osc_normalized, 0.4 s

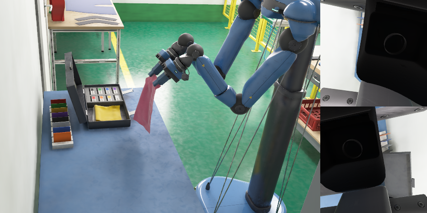R 598 -52 340, 71 12 -70, 70 0 71, 2. L 597 44 339, 71 -7 -70, -70 0 -71, 2. Base. Camera 979 1521 1102, -23 -84 -50, -97 22 8

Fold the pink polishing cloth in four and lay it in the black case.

[0.006, 0.002, 0.010, 0.000, 0.000, 0.000, 1.00, 0.007, -0.001, 0.012, 0.000, 0.000, 0.000, 1.00, 0.000, 0.000, 0.000]
